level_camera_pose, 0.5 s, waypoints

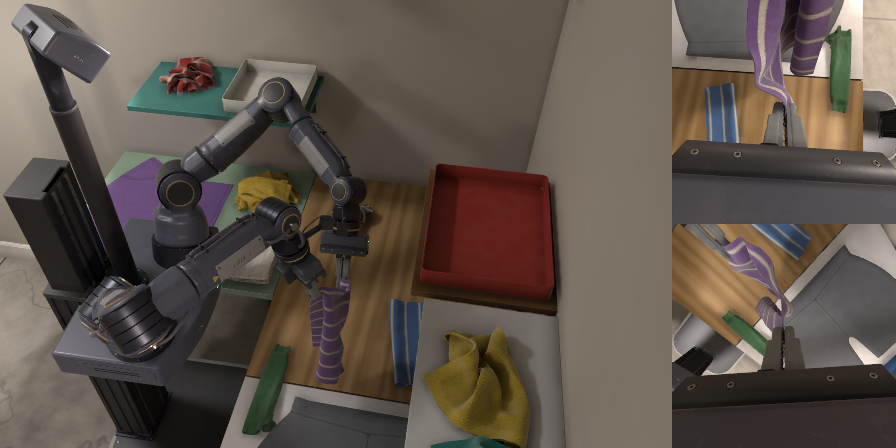R -68 1022 843, 26 97 0, 60 -16 -78, 2. L -9 1155 979, -8 81 -59, -98 5 20, 2. Base. Camera 2154, -1 70 72, 100 2 0
R483755461526597500560484422002 L498789495492581441402505520002 B500500500

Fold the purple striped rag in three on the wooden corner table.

R481761469523597499577482438004 L496784510503591458403513520005
